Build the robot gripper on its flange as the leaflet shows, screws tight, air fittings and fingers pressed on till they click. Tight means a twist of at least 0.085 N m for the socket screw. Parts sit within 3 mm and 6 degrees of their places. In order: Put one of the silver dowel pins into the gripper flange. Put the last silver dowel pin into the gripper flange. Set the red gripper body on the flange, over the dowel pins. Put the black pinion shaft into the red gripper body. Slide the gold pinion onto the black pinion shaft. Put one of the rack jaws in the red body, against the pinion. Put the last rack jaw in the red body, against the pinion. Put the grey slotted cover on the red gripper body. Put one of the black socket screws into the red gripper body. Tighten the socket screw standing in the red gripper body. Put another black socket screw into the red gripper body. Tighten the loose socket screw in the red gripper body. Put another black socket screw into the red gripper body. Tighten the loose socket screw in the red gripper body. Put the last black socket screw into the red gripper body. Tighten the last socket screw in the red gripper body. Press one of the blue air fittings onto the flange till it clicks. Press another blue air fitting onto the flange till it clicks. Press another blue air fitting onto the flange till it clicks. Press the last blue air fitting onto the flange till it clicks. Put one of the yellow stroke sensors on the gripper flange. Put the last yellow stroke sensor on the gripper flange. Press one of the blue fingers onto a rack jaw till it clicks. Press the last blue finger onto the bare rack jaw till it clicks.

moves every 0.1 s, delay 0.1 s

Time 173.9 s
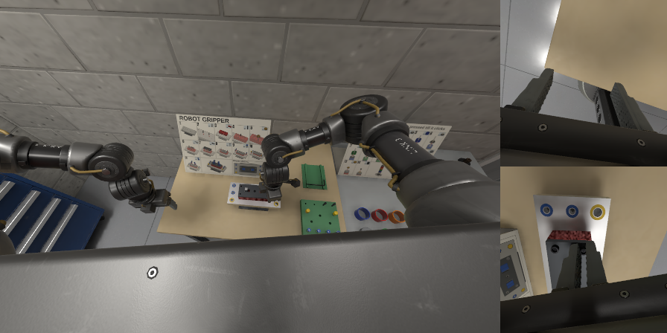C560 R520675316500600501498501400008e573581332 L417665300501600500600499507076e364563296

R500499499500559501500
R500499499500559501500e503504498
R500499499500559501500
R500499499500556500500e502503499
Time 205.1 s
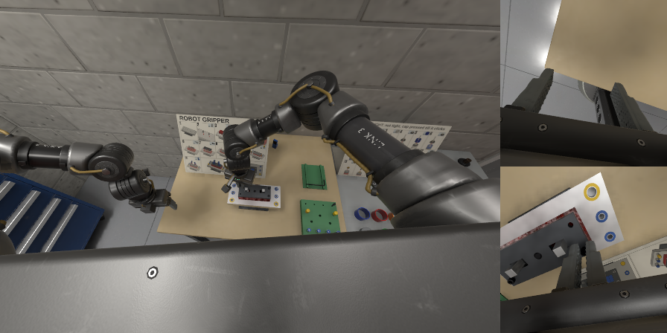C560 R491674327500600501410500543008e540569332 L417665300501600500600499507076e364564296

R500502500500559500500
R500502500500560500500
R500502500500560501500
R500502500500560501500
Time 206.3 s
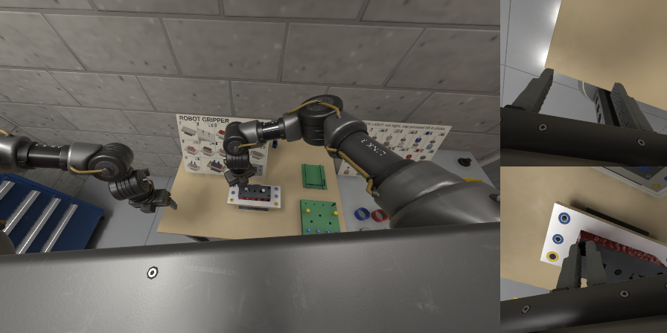C560 R491674328500600501595500531008e545580330 L417665300501600500600499507076e364564296

R501502498500559501500e501501500
R501502498500559500500e500500500
R501502498499560500500e500503499
R501502498499560500500e500501500
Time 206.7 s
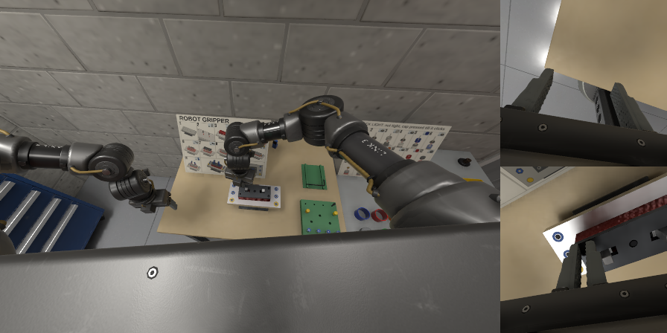C560 R491674328500600501588500453008e546580331 L417665300500600500600499507076e364564296

R500502498499560501500e500500500
R500502498500559500500e500500500
R500502498500559500500e499499500
R500502498500559500500
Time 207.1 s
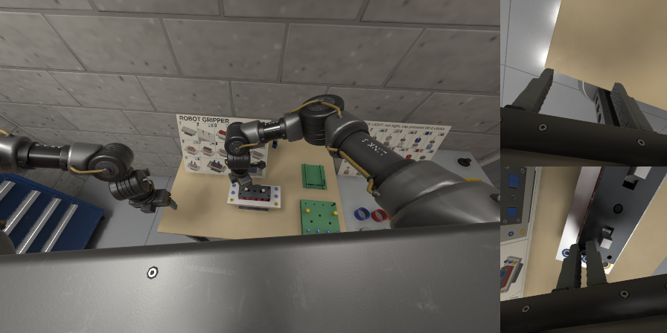C559 R491674328500600501528501404008e546579331 L417665300500600500600500507076e364564296

R499502498500559501500e500502499
R499501498500560501500e500500500
R499501498500559501500e498499500
R499501498499560501500
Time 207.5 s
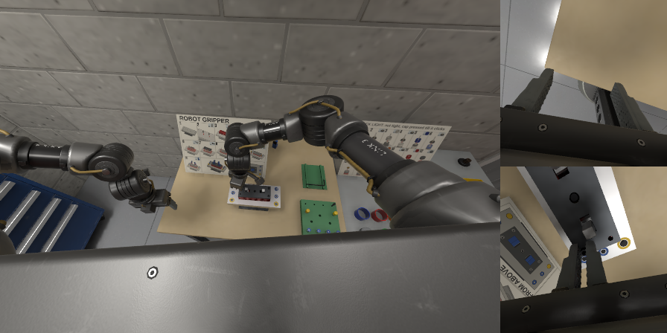C560 R491674327500600501460501408008e546580331 L417665300501600500600499507076e364564296

R499501499499556501500e503510497
R499501499500537500500
R499501499500517500500
hold
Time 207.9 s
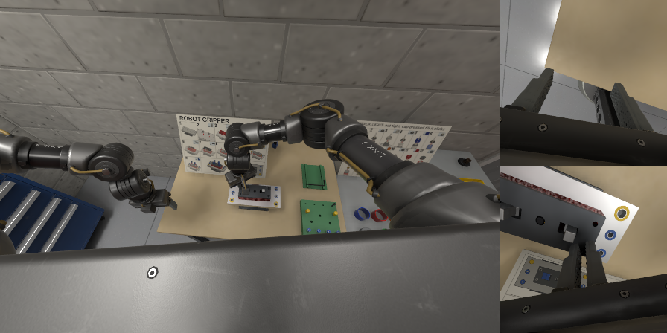C560 R491674327500600501409501458008e546583330 L417665300501600500600499507076e364564296

hold
R500501499500500500510
R500501499500500500506
hold
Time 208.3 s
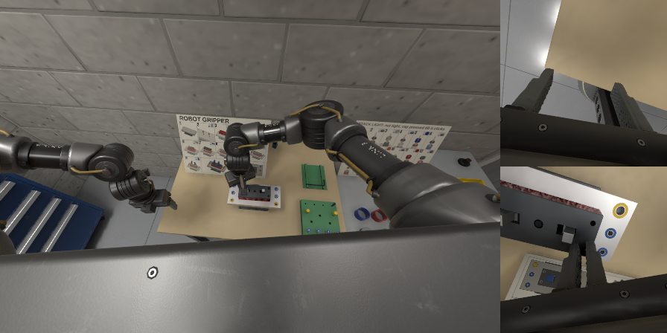C560 R491674327500600501409501459017e547583330 L417665300501600500600499507076e364564296

hold
R500500500500496500500
R500500501500478500500
R500500501500457500500
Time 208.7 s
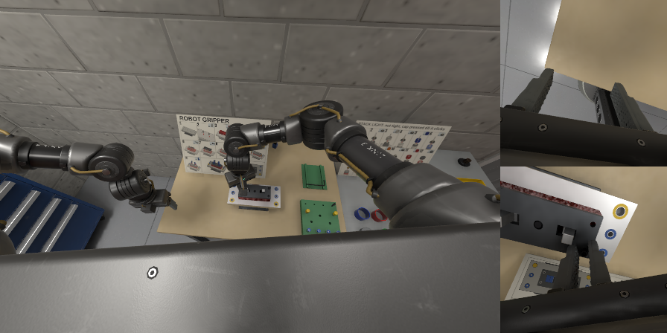C560 R491675327500600500409501458014e546583330 L417665300501600500600499507076e364564296

R500500501500444500500
R499500500499441500500e493483504
R500500500500440500500
R500499501500441500500
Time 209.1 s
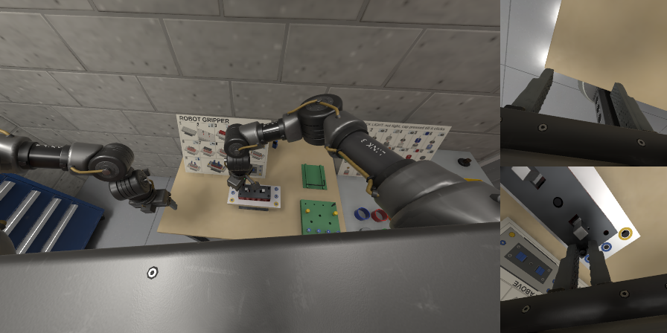C560 R491675327500600500464500407014e544576331 L417665300501600500600499507076e364564296

R500499501500441500500e491482503
R500500501500441500500
R500500500500441500500
R500500500500441500500e494493500
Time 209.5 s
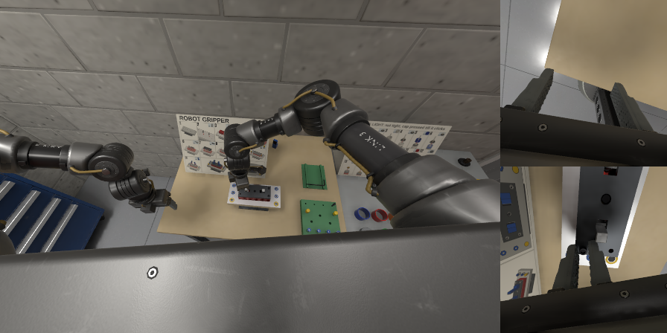C560 R491674327500600500534500406014e541571332 L417665300501600500600499507076e364564296

R500499500500440500500e497497500
R501500500500441500500e500500500
R501500500500442500500e501501500
R500500500500441500500e501502500
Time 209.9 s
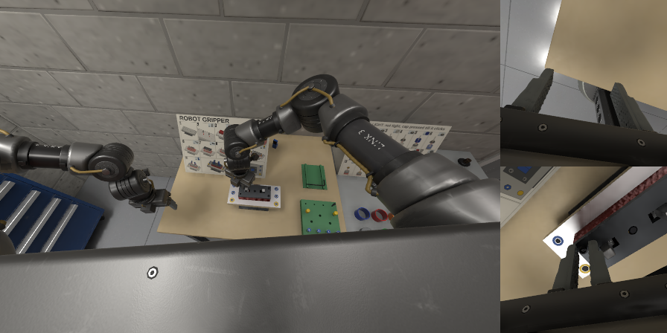C560 R491674327500600500595500468014e540569332 L417665300501600500600499507076e364564296

R500500500500440500500e499500500
R500500500500440500500e500500500
R500499500500441500500e499498500
R500500500500441500500e500500500
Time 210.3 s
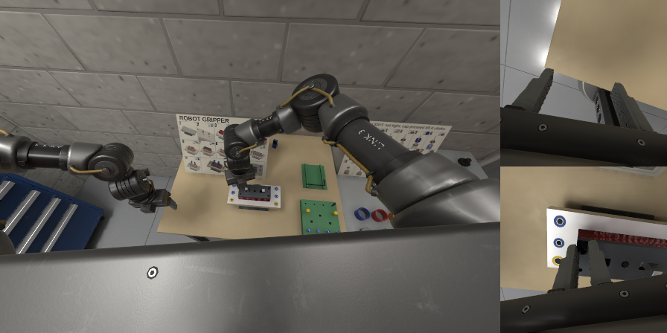C560 R491674327500600500589500546014e540569332 L417665300501600500600499507076e364564296

R500500500500441500500e500499500
R500500500500440500500e501501500
R501500500500441500500e501501500
R500500500500441500500e502501500
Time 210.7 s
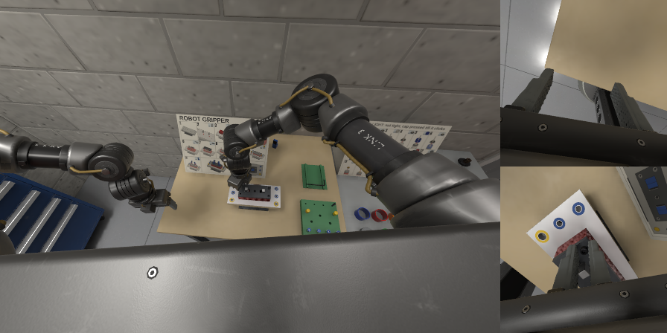C560 R491674327500600500528500596014e540569332 L417665300501600500600499507076e364564296

R500500499500441500500e500498500
R500500499500440500500e500500500
R500500500500440500500e499498500
R500500500500444500500e501500500
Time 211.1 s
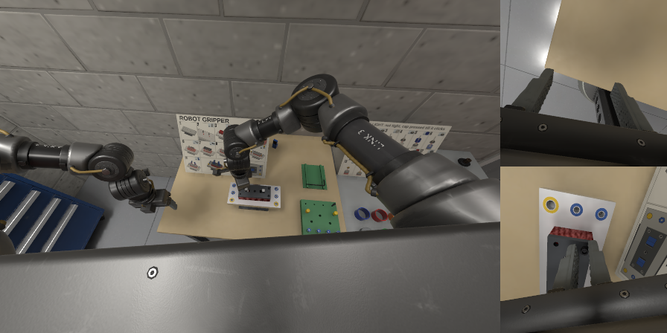C560 R491674327500600500450500587014e540569332 L417665300501600500600499507076e364564296

R500500500500464500500
R501500500500484500500
R501500500500497500500
hold
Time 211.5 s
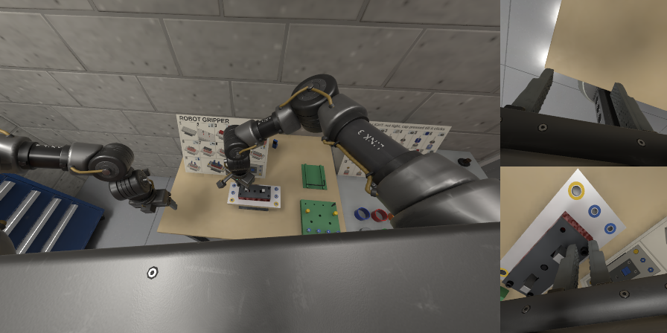C560 R491675327500600500418500558014e540568332 L417665300501600500600499507076e364564296

hold
R500500500500500500486
hold
hold
hold
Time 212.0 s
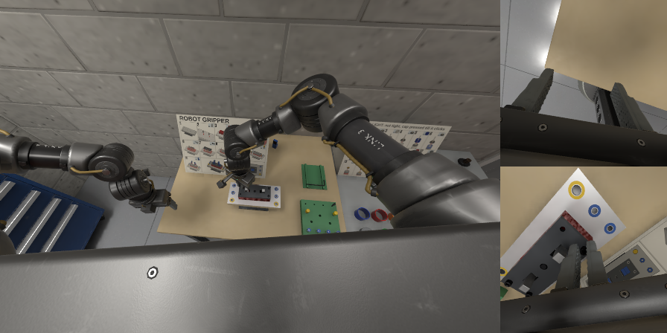C560 R491675327500600500419500558009e540569332 L417665300501600500600499507076e364564296

R500500499500513500500
R500500499500534500500
R500500499500551500500
R500500499500559500500
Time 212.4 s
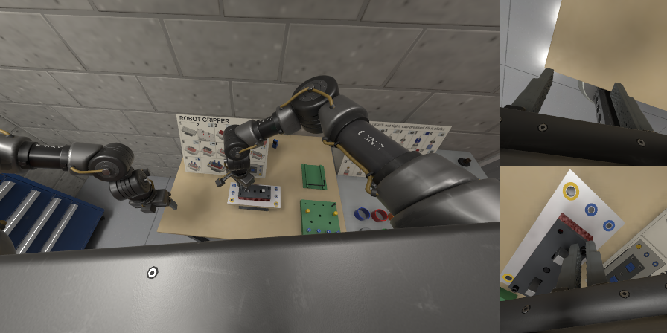C560 R491675327500600500438500579008e541572332 L417665300501600500600499507076e364564296

R500500499500560501500
R500500499500561501500
R501500499500560501500
R501500499500560500500e505513497
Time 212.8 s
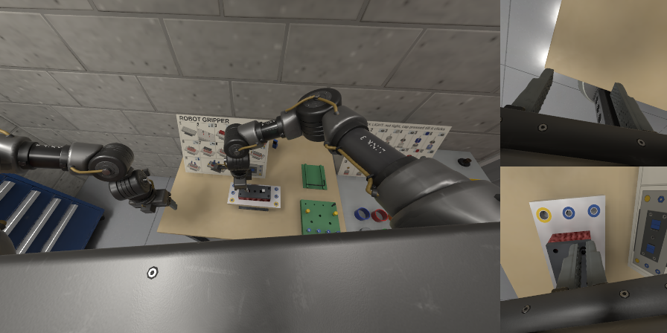C560 R491675327500600501515499599008e545579331 L417665300501600500600499507076e364564296

R501500499500560500500e503508498
R500500499499561500500e500500500
R500500499499560500500e500501500
R500500499500560500500e500499500
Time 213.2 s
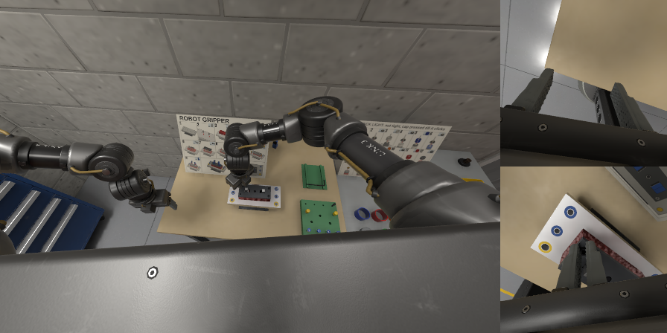C560 R491675327500600500582500557008e545580330 L417665300501600500600499507076e364564296

R500499499500560500500e501503499
R500499498500560500500e500499500
R500499498500560500500e500498501
R500499498500559500500e500497501
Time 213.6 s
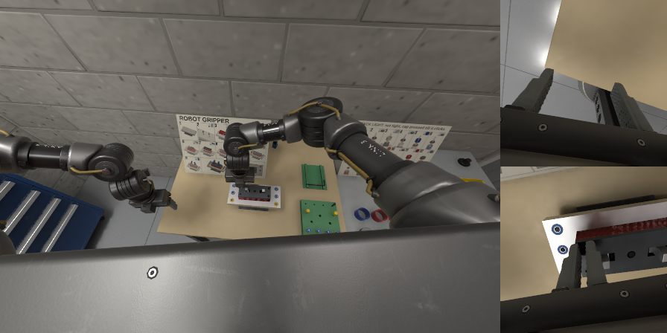C560 R491675327500600500598500479008e545580330 L417665300501600500600499507076e364564296

R500499498500560501500e501501500
R500499499500560501500e501503499
R500499499500560501500e500500500
R500499499500560500500e499499500
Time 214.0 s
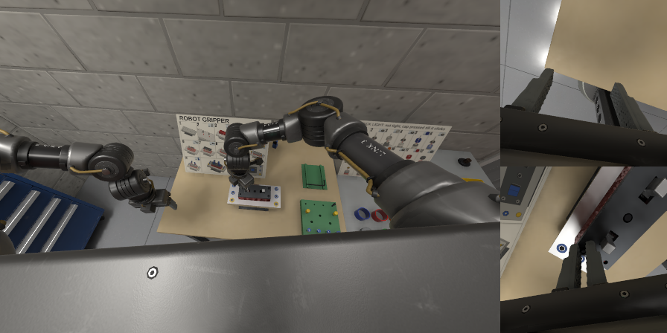C560 R491675327500600501551500414008e546581330 L417665300501600500600499507076e364564296

R500499499500560500500e499497501
R500499499500560500500e500497501
R500499499500560501500e500498501
R500499499500560501500e501501500
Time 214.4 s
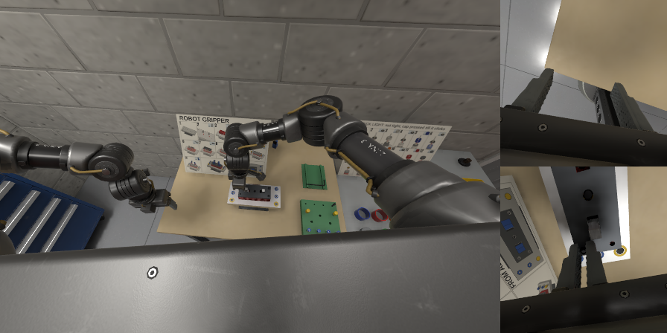C560 R491674327500600501473501404008e545580330 L417665300501600500600499507076e364564296

R500499499500561501500e501501500
R500499499500559501500
R500499499500548500500
R500499499499527500500
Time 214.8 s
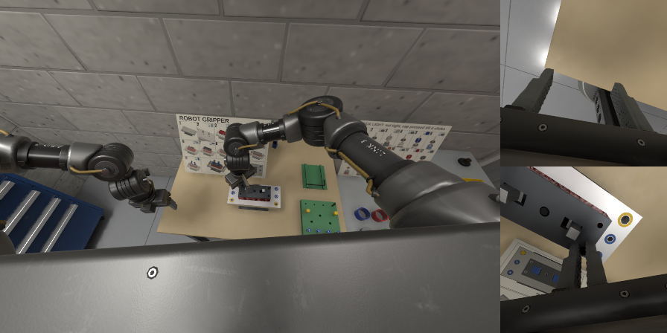C560 R491674327500600501412500453008e546582330 L417665300501600500600499507076e364564296

hold
hold
hold
R500499499500500500510
